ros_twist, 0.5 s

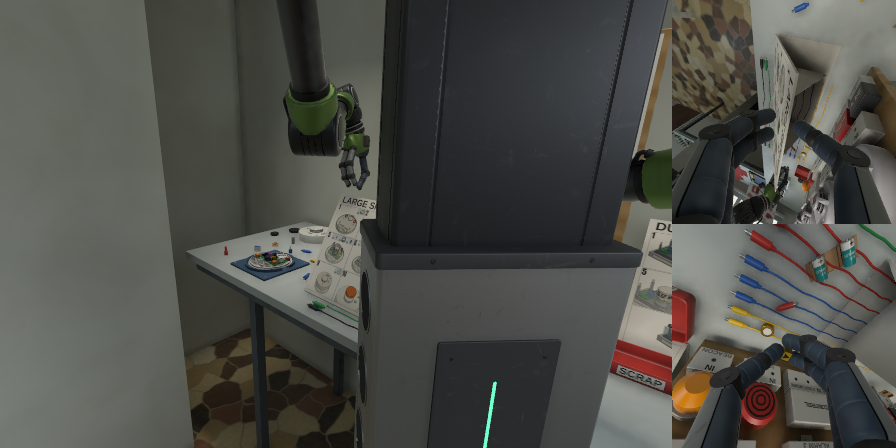R 186 -267 131, 26 -2 -96, 24 97 5, 0, tips 0 -9 146, 12 6 146, -12 11 147. L 559 59 304, -45 5 -89, 63 -69 -36, 19, tips 0 19 146, 12 -17 146, -12 -18 146. Base. Camera -476 179 474, 96 -6 -27, -6 -100 1

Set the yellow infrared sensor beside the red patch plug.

right_twist: {linear: {x: 0.000, y: 0.000, z: 0.000}, angular: {x: 0.00, y: 0.00, z: 0.00}}
right_gripper: {position: 0.000}
right_thumb: {thumb_x: 0.000, thumb_y: 0.000, thumb_z: 0.000}
right_index: {index_x: 0.000, index_y: 0.000, index_z: 0.000}
right_middle: {middle_x: 0.000, middle_y: 0.000, middle_z: 0.000}
left_twist: {linear: {x: -0.032, y: 0.012, z: 0.066}, angular: {x: -0.02, y: -0.20, z: -0.32}}
left_gripper: {position: 0.041}
left_thumb: {thumb_x: 0.000, thumb_y: 0.022, thumb_z: 0.000}
left_index: {index_x: 0.000, index_y: -0.024, index_z: 0.000}
left_middle: {middle_x: 0.000, middle_y: -0.021, middle_z: 0.000}
cmd_vel: {linear: {x: 0.000, y: 0.000}, angular: {z: 0.000}}
